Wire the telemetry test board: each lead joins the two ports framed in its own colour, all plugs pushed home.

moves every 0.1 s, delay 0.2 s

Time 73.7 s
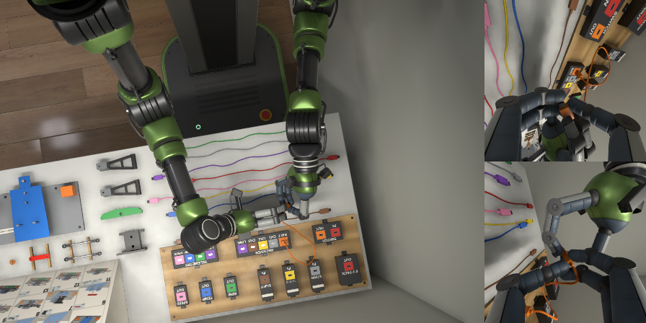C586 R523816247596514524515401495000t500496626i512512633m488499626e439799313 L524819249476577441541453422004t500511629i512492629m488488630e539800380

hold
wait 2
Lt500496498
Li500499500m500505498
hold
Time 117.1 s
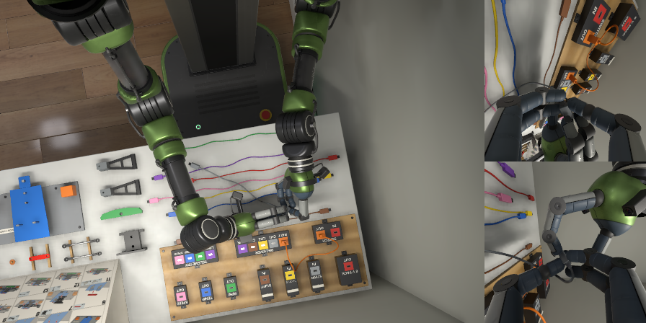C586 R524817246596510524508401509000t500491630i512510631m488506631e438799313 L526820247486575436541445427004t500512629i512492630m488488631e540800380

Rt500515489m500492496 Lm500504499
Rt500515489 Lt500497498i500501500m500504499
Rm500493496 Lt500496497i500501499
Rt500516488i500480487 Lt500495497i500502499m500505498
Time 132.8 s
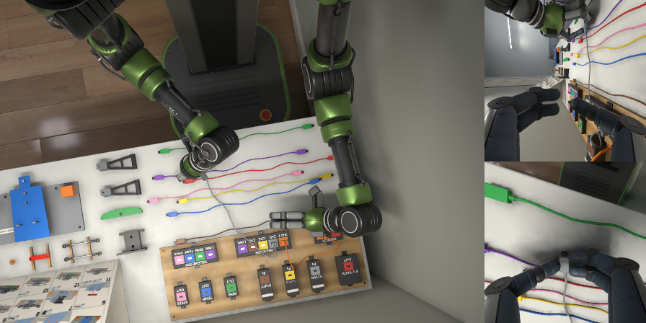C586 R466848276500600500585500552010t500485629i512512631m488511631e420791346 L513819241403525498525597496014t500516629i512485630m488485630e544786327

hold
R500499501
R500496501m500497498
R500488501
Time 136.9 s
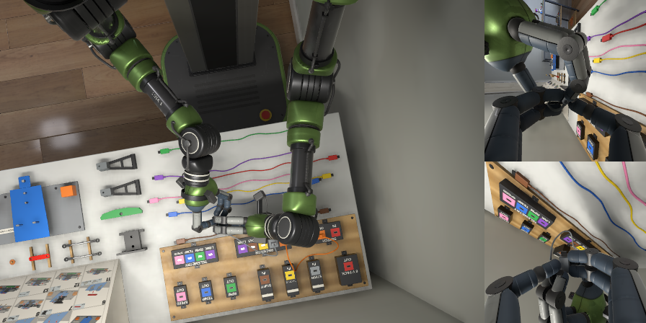C586 R481817241535572441558533575009t500486629i512512631m488511631e416789353 L479815239406533503533594500006t500512630i512489630m488489630e534784323

Li500505500m500505500
Li500500499m500505500
Li500500499m500505499
Lt500489494i500509495m500507495
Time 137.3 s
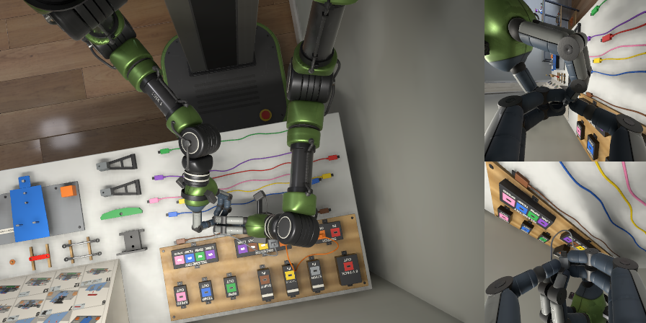C586 R481817241535572441558533575009t500486629i512511631m488511631e416789353 L479815239406533503533594500002t500513629i512493631m488495631e534784323

Lt500480485i500517489m500513489
L500500501t500475477i500522484m500517485
Lt500480483i500520487m500512491
Rt500503498i500497499m500498499 Lt500484488i500518488m500507495
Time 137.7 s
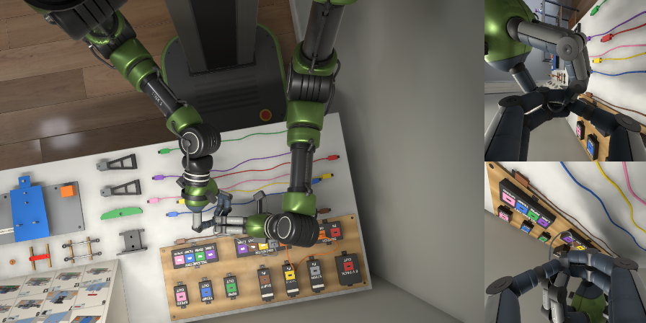C586 R481817241535572441558533575009t500486629i512511631m488511631e416789353 L479815239406533503533594500000t500510628i512493630m488502627e534784323

R500500500500499501500t500501500i500499500m500499500 Lt500488493i500517490m500503499
R499501500499496502500t500499500i500502500m500501500 Lt500486491i500518488m500505497
R498502500498490504500t500497500i500503500m500503500 Lt500484488i500520486m500507495
R497503500497484505500t500496500i500504500m500504500 Lt500481485i500522484m500510493
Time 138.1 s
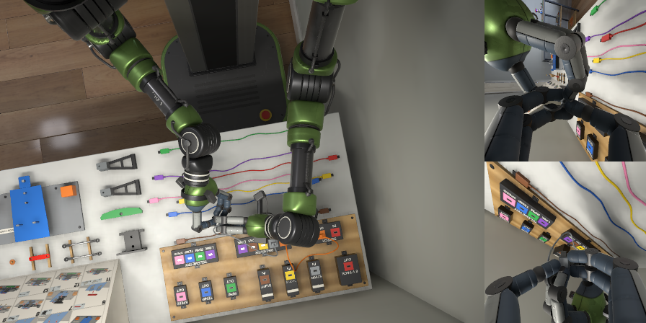C586 R480817241535572441558533575009t500485629i512511630m488511631e416789353 L479815239406533503533594500000t500508625i512492632m488505625e534784323

R496503500496480506500 Lt500483488i500520486m500508495
R496503500496479507500t500499500i500503500m500504500 Lt500487491i500518488m500505497
R496503500495478507500 Lt500490494i500516491m500502499
R496502500496481506500t500501500 Lt500491495i500514491m500501499
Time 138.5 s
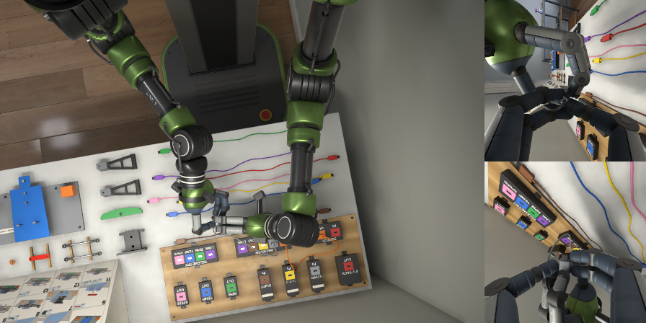C586 R480818241540573445544538582016t500482629i512515631m488515631e415789356 L479815239406533503533594500000t500508626i512492632m488505625e534784323

R497501500496486504500 Lm500502499
R498500500497492503500
hold
hold
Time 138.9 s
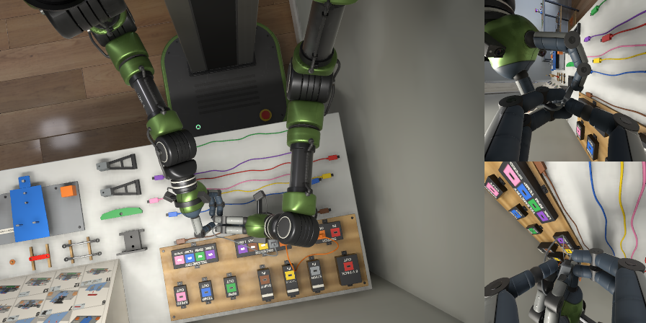C586 R479819240547574451522544587018t500482629i512517631m488517631e417788360 L479815239406533503533594500000t500508626i512492632m488503626e534784323

R500499501500499500500
Rt500505500i500495500m500495500
hold
Rt500505500i500495500m500495500
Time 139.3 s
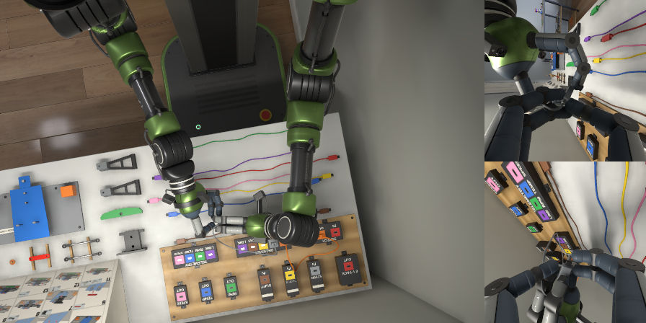C586 R478819240547574452518545587018t500482629i512517631m488517631e417788360 L479815239406533503533594500000t500508626i512492632m488503627e534784323

Rt500502500i500498500
Rt500505497i500496498m500496498
Rt500512492i500491495m500490495
Rt500517487i500487492m500486491
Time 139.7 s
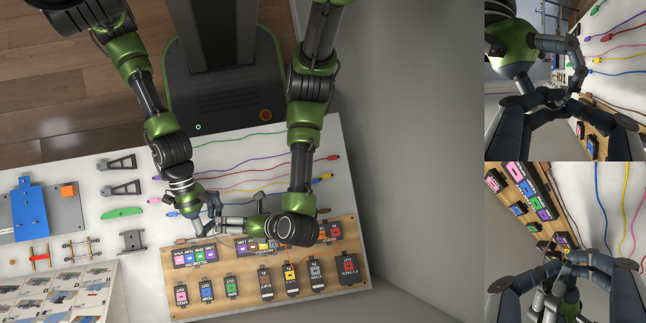C586 R478819240548574452518545587009t500487630i512512631m488513631e417788360 L479815239406533503533594500000t500508626i512492632m488503627e534784323

Rt500513491i500491495m500488493
Rt500509495i500495499m500489495 Lt500488492i500516490m500505497
Ri500499501m500490495 Lt500486490i500518488m500507496
Rt500507497i500502503m500491496 Lt500484487i500520486m500509494
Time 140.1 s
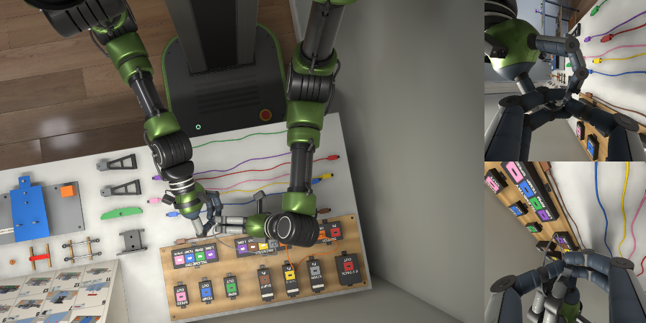C586 R478819240548574452518545587000t500491627i512505627m488512630e417788360 L479815239406533503533594500000t500508627i512492632m488503627e534784323

Rt500504498i500504502m500493496 Lt500482485i500523484m500510493
Rt500503499i500505503m500493497 Lt500480483i500525482m500511491
Rt500502499m500494497 Lt500482486i500523484m500509493
Rt500501499i500504502 Lt500485490i500520486m500506496
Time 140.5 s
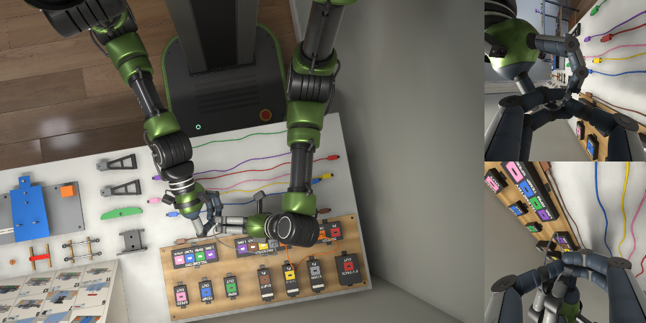C586 R478819240548574452518545587001t500491628i512505628m488513631e417788360 L479815239406533503533594500000t500507626i512492633m488505626e534784323

Rm500495497 Lt500489493i500518488m500503498
Rt500502499i500500499m500494497 Lt500491495i500516490m500501499
Rt500503499i500498499 Lm500502499
Rt500504498i500497498m500493496
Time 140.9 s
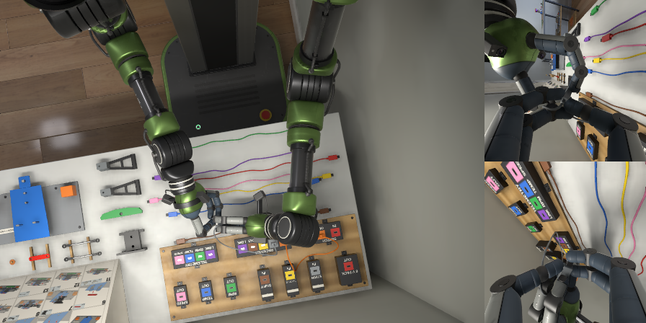C586 R478819240548574452518545587005t500489628i512510631m488512631e417788360 L479815239406533503533594500000t500507626i512492633m488505626e534784323

hold
Rt500505498 Lt500491495i500514491m500502499
Ri500498499 Lt500497498i500508494m500496501
Lt500504501i500498496m500486503
Lt500508503i500494498m500483504
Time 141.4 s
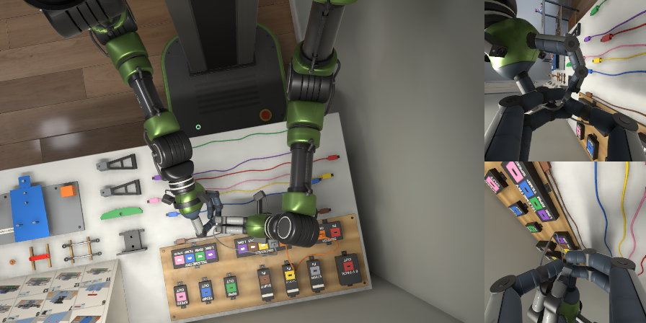C586 R478819240548574452518545587004t500490628i512509630m488512630e417788360 L479815239406533503533594500000t500507627i512492633m488504627e534784323

Lt500509503i500493498m500483504
Lm500486503
Rt500503498i500499499m500494497 Lt500502501i500497499m500489502
Li500498499m500492501
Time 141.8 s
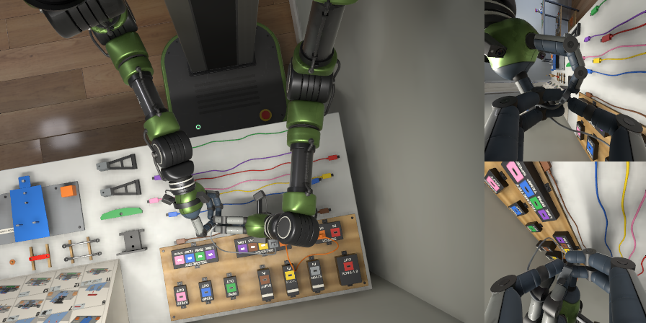C586 R478819240548574452518545587004t500490629i512509630m488512630e417788360 L479815239406533503533594500008t500514629i512487631m488490630e534784323

Li500501500
Rt500504498
Ri500498499m500493497 Lm500499501
Rt500505498 Lm500501500
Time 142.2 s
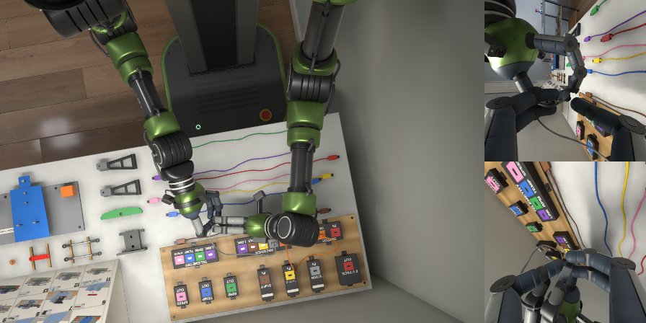C586 R478819240548574452518545587004t500489628i512509630m488512630e417788360 L479815239406533503533594500016t500516630i512484630m488481631e534784323

Lm500502500
Lm500502500
Lm500502500
Lm500502500
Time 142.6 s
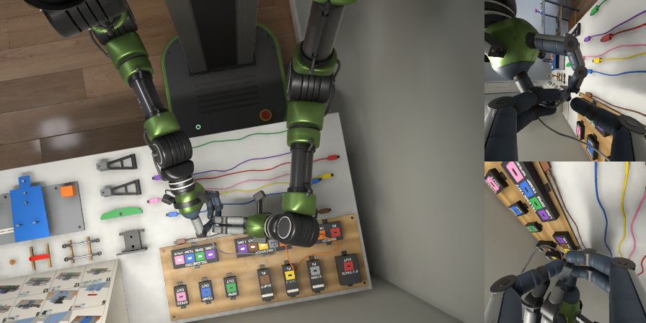C586 R478819240548574452518545587004t500490628i512509630m488512630e417788360 L479815239406533503533594500015t500516630i512485631m488482631e534784323

Rt500503498 Lm500502500
Lm500502500
Rt500503499
Rm500494497
